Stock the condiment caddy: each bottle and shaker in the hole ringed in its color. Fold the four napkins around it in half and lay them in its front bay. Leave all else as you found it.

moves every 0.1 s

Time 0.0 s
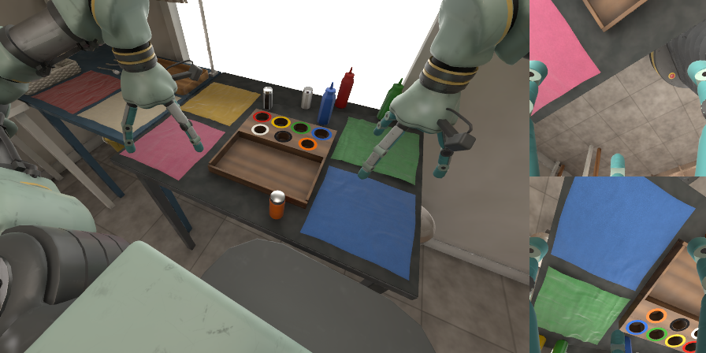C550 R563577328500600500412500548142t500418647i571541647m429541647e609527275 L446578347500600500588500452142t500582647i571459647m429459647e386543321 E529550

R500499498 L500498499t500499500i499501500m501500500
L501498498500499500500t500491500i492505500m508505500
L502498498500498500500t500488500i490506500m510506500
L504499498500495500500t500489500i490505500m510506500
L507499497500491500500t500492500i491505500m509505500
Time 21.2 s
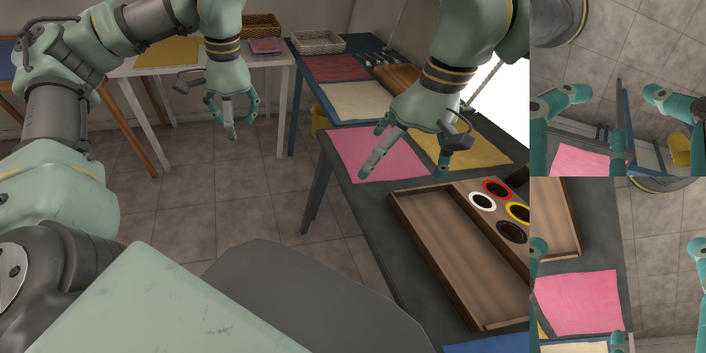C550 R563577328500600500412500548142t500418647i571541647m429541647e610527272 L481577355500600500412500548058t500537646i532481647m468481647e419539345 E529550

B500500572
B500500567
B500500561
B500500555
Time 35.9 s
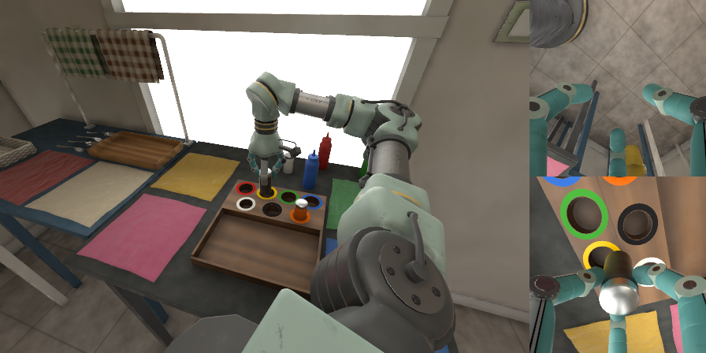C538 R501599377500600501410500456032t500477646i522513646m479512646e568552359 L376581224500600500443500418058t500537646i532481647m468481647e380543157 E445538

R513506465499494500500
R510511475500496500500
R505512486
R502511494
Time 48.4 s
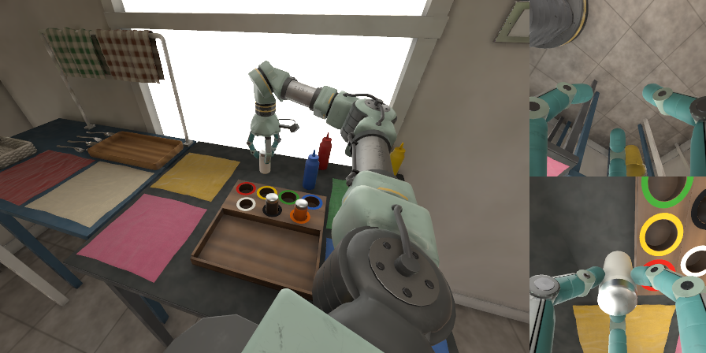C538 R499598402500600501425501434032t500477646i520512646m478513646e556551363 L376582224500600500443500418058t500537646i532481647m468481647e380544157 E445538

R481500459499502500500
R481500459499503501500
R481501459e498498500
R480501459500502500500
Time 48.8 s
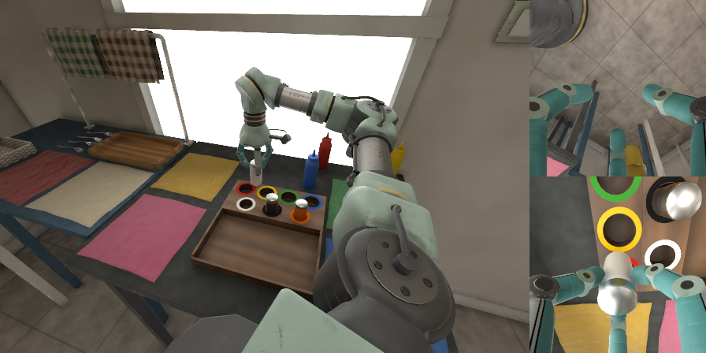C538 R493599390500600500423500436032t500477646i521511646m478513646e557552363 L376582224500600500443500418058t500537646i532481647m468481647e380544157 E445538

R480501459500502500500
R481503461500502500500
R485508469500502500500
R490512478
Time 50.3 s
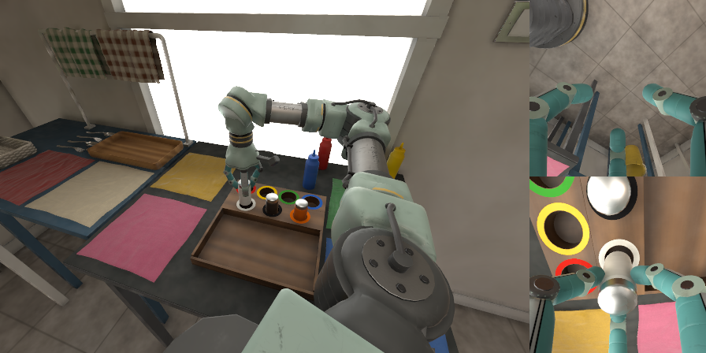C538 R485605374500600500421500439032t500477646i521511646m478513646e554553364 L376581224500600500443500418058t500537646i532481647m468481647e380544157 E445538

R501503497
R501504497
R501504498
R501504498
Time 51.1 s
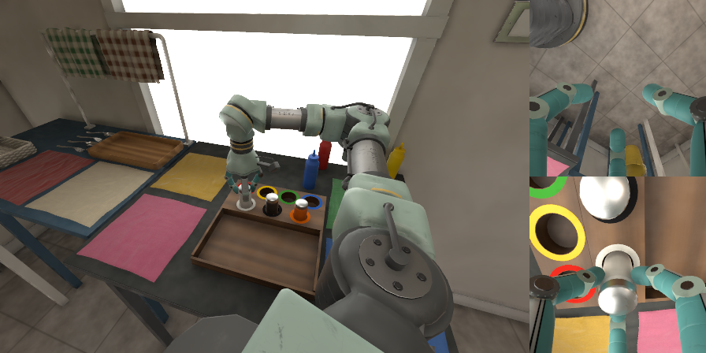C538 R485610373500600500421500439032t500477646i520512646m478513646e555554364 L376581224500600500443500418058t500537646i532481647m468481647e380544157 E445538

R500505499
R501505499
R501504499
R501504499
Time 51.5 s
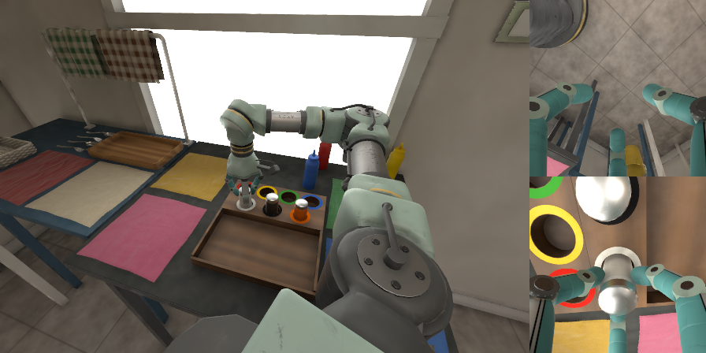C538 R485612373500600500421500439032t500477646i520512646m478513646e555555364 L376581224500600500443500418058t500537646i532481647m468481647e380544157 E445538

R500505499
R500505499
R501504499
R501498499
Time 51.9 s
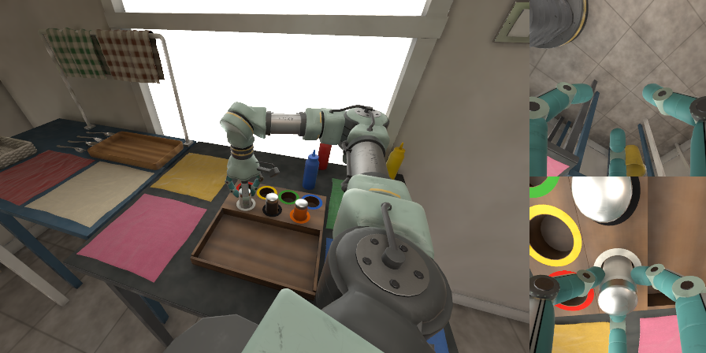C538 R485614373500600500421500439032t500477646i520512646m478513646e555556364 L376581224500600500443500418058t500537646i532481647m468481647e380544158 E445538

hold
hold
hold
Ri485491492m516491492
hold
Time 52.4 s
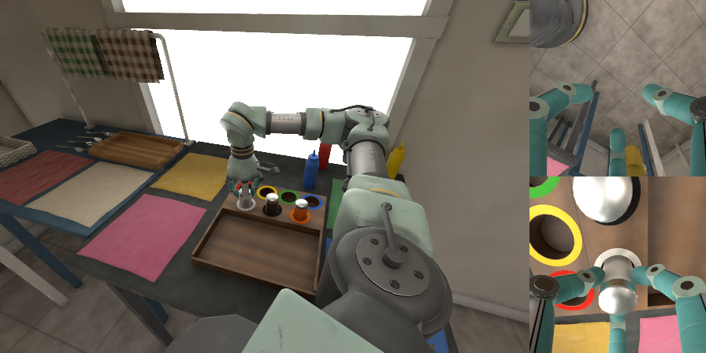C538 R485613373500600500421500439032t500477646i520512646m478513646e555555364 L376582224500600500443500418058t500537646i532481647m468481647e380544157 E445538

R500499499t500510496i487492494m514493494
Rt500504499i494497498m506497498
Rt500499500i500501500m499500500
Rt500498500i501501500m498501500
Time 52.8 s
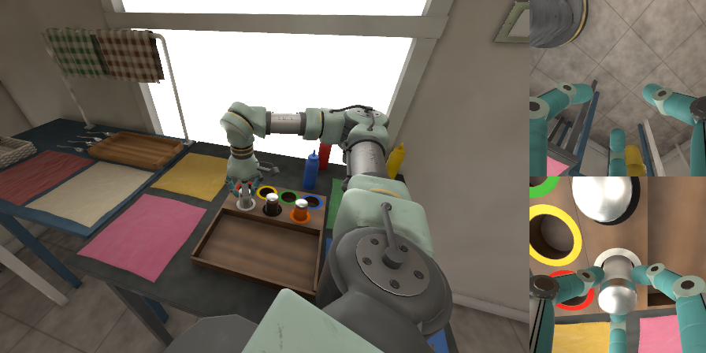C538 R485613373500600500421500439034t500476646i521512647m478513646e555555364 L376581224500600500443500418058t500537646i532481647m468481647e380544157 E445538

Rt500497500i502502500m497501500
R501499499t500497500i503502500m497502500
Rt500491500i509505500m492504500
Rm494503500
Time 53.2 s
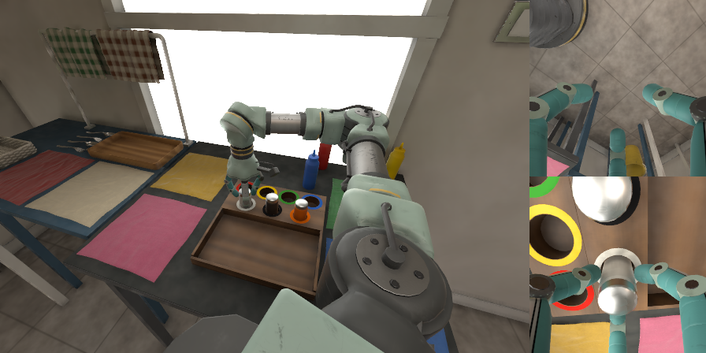C538 R485613373500600500421500439043t500471646i525515647m473515646e555555364 L376581224500600500443500418058t500537646i532481647m468481647e380544157 E445538

Rt500494500
Rm498501500
Rt500499500
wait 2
R500495499t500493500i506503500m494504500
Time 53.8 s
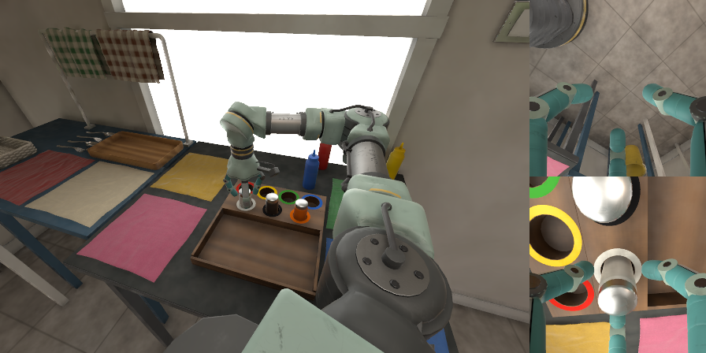C538 R485613373500600500421500439056t500464646i531518647m469518646e555555364 L376581224500600500443500418058t500537646i532481647m468481647e380544157 E445538

R500490499t500492500i506504500
R500481499t500494500i505503500
R501473499
R501462499
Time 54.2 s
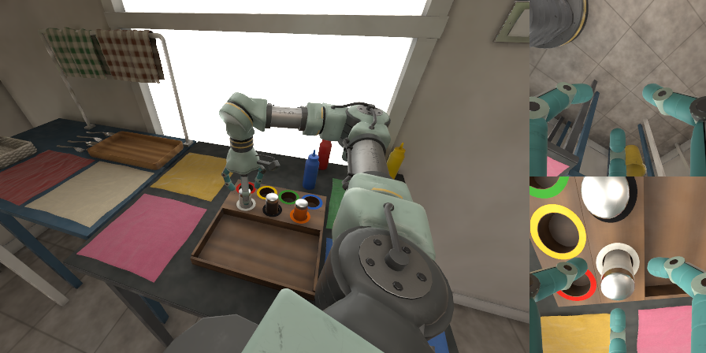C538 R485607373500600500421500439069t500457646i537521647m463521646e555554364 L376581224500600500443500418058t500537646i532481647m468481647e380544157 E445538

R503455500501501500500
R512457506501503500500
R525465513500506500500
R536476519500508500500
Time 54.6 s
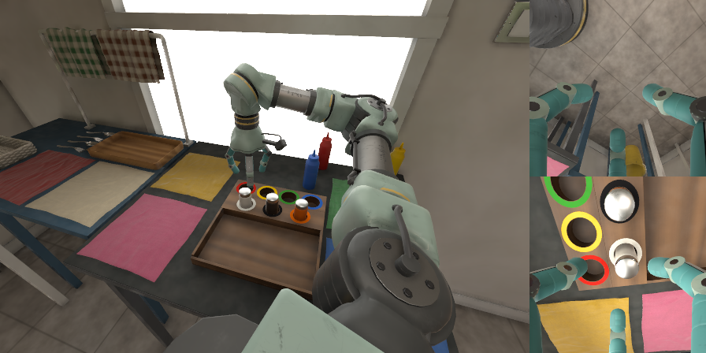C538 R490593376500600501418500442069t500457646i537521647m463521646e557550363 L376582224500600500443500418058t500537646i532481647m468481647e380544157 E445538

R542482522500508500500
R543485523500509499500
R543486524500509499500
R543486523500509499500
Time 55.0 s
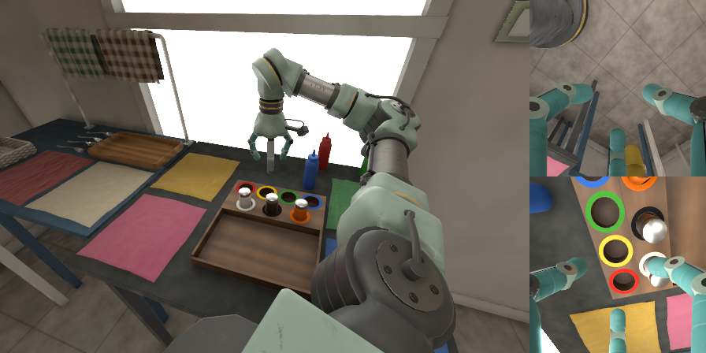C538 R505588385500600500412500452069t500457646i537521647m463521646e566551360 L376581224500600500443500418058t500537646i532481647m468481647e380544157 E445538

R543486523500509500500
R544486523500509500500
R544487523501509500500
R544490524501507499500
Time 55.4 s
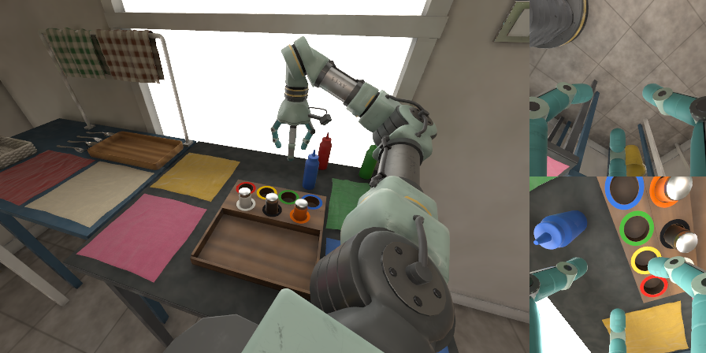C538 R521583394500600500408500462069t500457646i537521647m463521646e573552356 L376581224500600500443500418058t500537646i532481647m468481647e380544157 E445538

R544494524501505499500
R544497524500503499500
R542501522500503500500
R532510516
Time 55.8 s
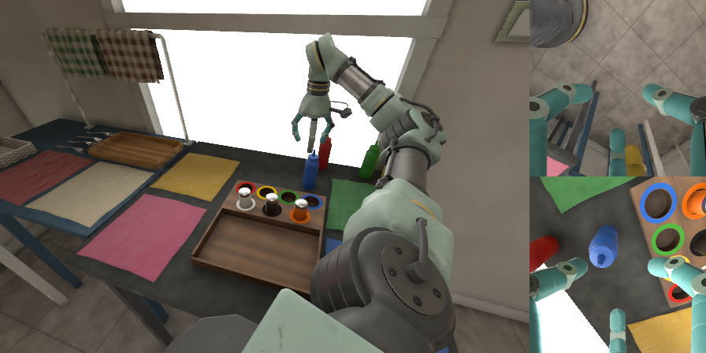C538 R536583403500600500406500466069t500457646i537521647m463521646e577554354 L376581224500600500443500418058t500537646i532481647m468481647e380544157 E445538

R519517509
R508518503
R502513500
R500506499
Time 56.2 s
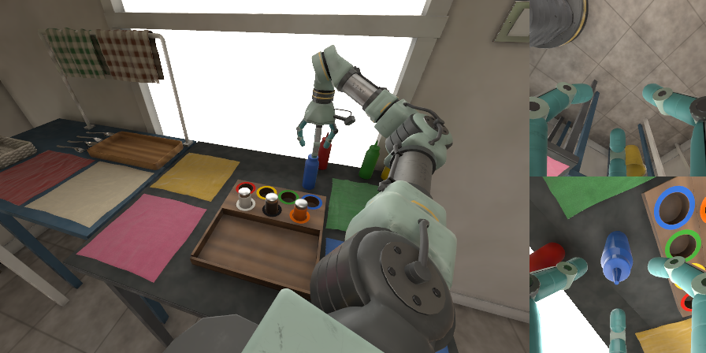C538 R539590405500600500406500466069t500457646i537521647m463521646e579555352 L376581224500600500443500418058t500537646i532481647m468481647e380544157 E445538

hold
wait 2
R501500498t500505500i496497500m504498500
R501502498
R501506499t500505500i496498500m504498500
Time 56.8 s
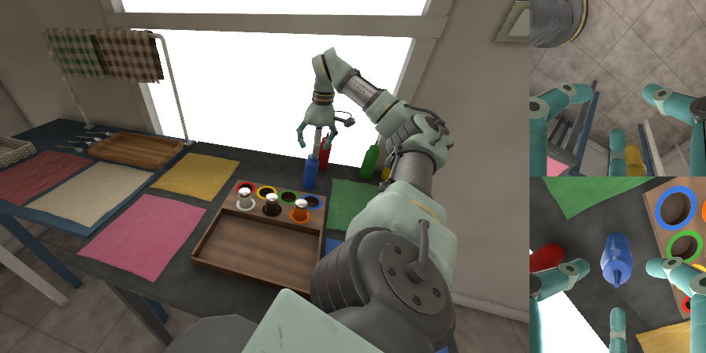C538 R539591405500600500406500466063t500461646i534520647m465520646e580556352 L376581224500600500443500418058t500537646i532481647m468481647e380544157 E445538

R500510499t500502500i496498500m503498500
R500515499t500506499i491495498m508495498
R500519499t500502500i497498499m503498500
R501522499t500499500i502501500m499500500
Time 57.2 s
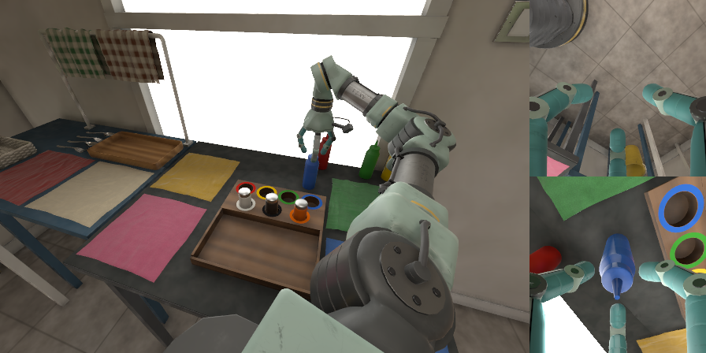C538 R539596405500600500406500466050t500466646i528516646m471517645e581556351 L376581224500600500443500418058t500537646i532481647m468481647e380544157 E445538

R501522499m497502501
R501519498i503502501
R500515498
R500510499
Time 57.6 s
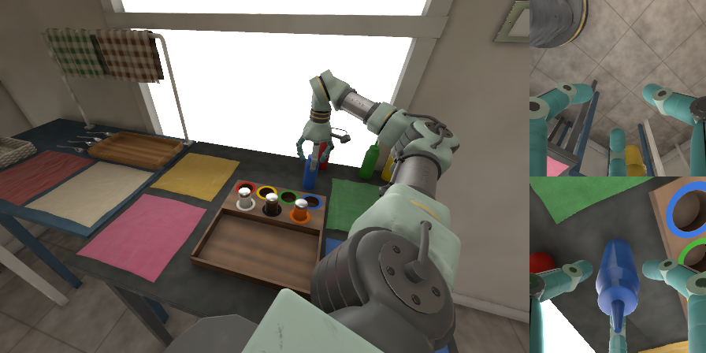C538 R540604405500600500406500466057t500463646i532518647m469518646e582558350 L376581224500600500443500418058t500537646i532481647m468481647e380544157 E445538

R500505499
hold
hold
hold
R500499499t500503500i496498500m503498500
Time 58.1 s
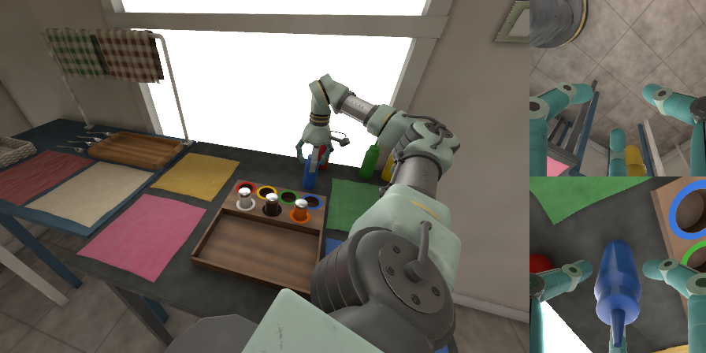C538 R540606405500600500406500466057t500463646i532518647m469518646e582558350 L376581224500600500443500418058t500537646i532481647m468481647e380544157 E445538

Rt500504500m504498500
Rt500504500i495497500m504498500
Rt500504500i495497500m504498500
Rt500504500i496497500m504498500
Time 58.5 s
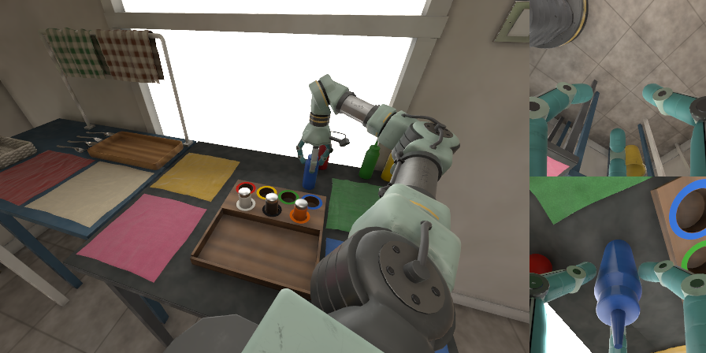C538 R540606405500600500406500466047t500468646i527516647m473516646e582558350 L376581224500600500443500418058t500537646i532481647m468481647e380544157 E445538

Rt500504500i495497500m504497500
Rt500504500i500500499m504497500
Rt500500501i498499499m501499500
Rt500504499i493496498m506497498
Rt500508497i487492495m511494495
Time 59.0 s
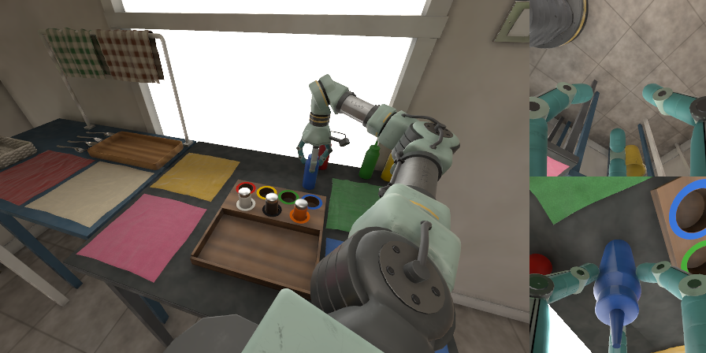C538 R539606405500600500406500466042t500470647i525514647m475515647e582558350 L376581224500600500443500418058t500537646i532481647m468481647e380544157 E445538

Rt500511496i485491494m514492494
Ri486492494
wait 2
R501495498
R501492498
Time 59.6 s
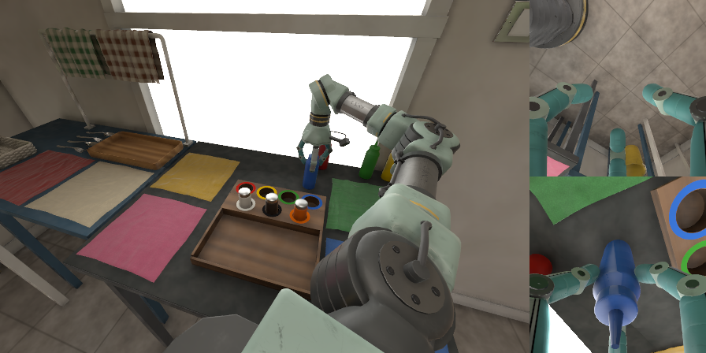C538 R540605405500600500406500466040t500471646i524513646m476514646e582558350 L376581224500600500443500418058t500537646i532481647m468481647e380544157 E445538

R500485498
R500479498
R499471498
R499467496
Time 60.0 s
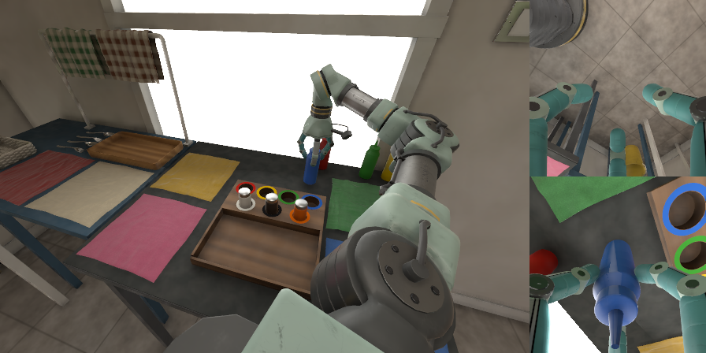C538 R539598404500600500406500466040t500471646i524513646m476514646e582557350 L376581224500600500443500418058t500537646i532481647m468481647e380544157 E445538

R498471487500499500500
R498479476500498500500
R498488467
R497494463500497500500
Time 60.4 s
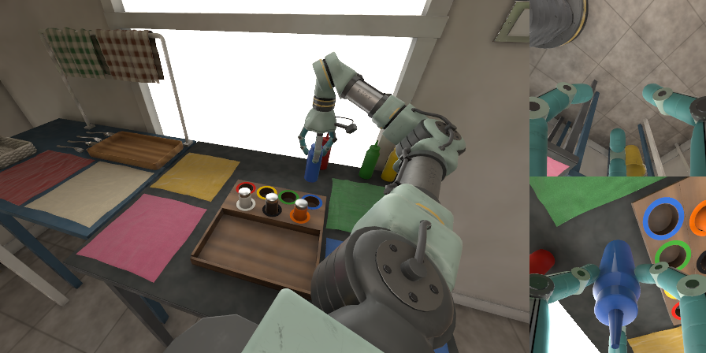C538 R539592396500600501406500465040t500471646i524513646m476514646e584557349 L376581224500600500443500418058t500537646i532481647m468481647e380544157 E445538

R496497462500497500500e515498487 Le499501502
R496498462500496500500e515495487 Le499502502
R496498463500497500500e515492487
R496499464500497500500e513496489
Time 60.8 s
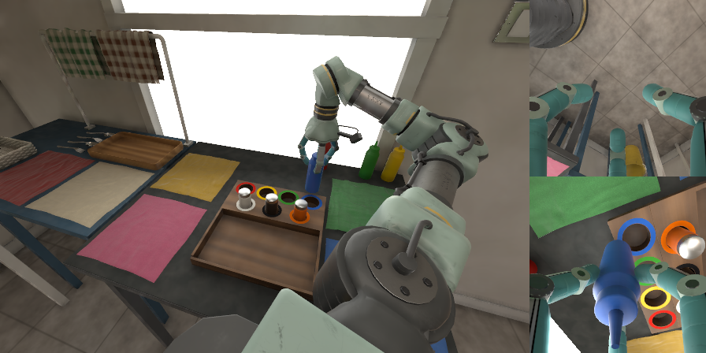C538 R537592383500600501408501461040t500471646i524513646m476514646e590556344 L376582224500600500443500418058t500537646i532481647m468481647e380545158 E445538

R497502469
R498506476499498500500
R499507486
R499505494
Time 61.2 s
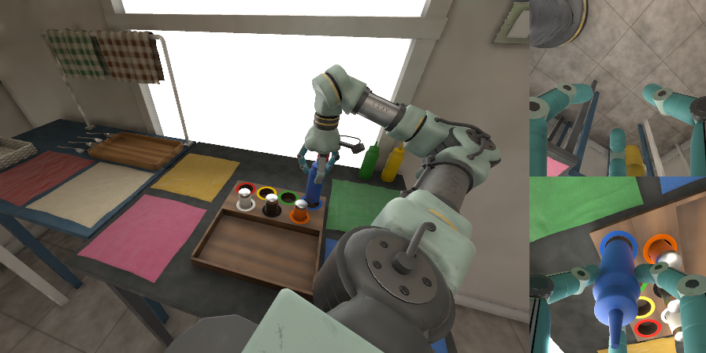C538 R536595376500600500409501459040t500471646i524513646m476514646e593557340 L376582224500600500443500418058t500537646i532481647m468481647e380545158 E445538

R500503498
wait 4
R500498499
hold
R500500499
